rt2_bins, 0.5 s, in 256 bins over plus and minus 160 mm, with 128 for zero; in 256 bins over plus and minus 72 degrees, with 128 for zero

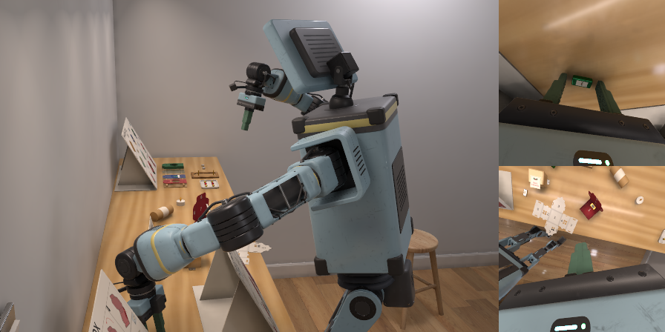R 446 -262 392, 14 21 -97, 84 -55 0, 0. L 348 542 14, -24 0 -97, 3 -100 -1, 55. Base. Camera -260 1497 789, 35 -90 -28, -93 -37 3

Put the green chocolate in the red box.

0 128 128 128 128 128 128 255 128 128 127 128 128 128 184 128 128 128
